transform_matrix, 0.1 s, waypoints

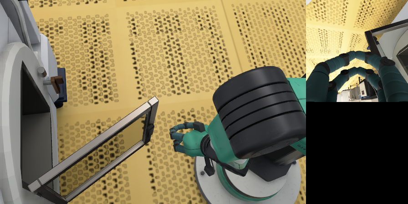R 249 -306 586, -14 -55 -82, 88 -45 15, 0, tips 18 -8 144, 18 3 143, -18 5 144, -18 -5 144. Camera 563 -252 1477, -36 -18 -92, -59 80 7
matrix: 0.451 0.881 -0.142 0.249 0.702 -0.449 -0.553 -0.306 -0.551 0.150 -0.821 0.586; gripper: 0.000; thumb: 0.018 -0.008 0.144; index: 0.018 0.003 0.143; middle: -0.018 0.005 0.144; ring: -0.018 -0.005 0.144

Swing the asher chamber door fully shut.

matrix: 0.304 0.948 -0.091 0.266 0.777 -0.302 -0.553 -0.310 -0.552 0.097 -0.828 0.587; gripper: 0.001; thumb: 0.018 -0.011 0.146; index: 0.018 0.011 0.146; middle: -0.018 0.011 0.146; ring: -0.018 -0.011 0.146
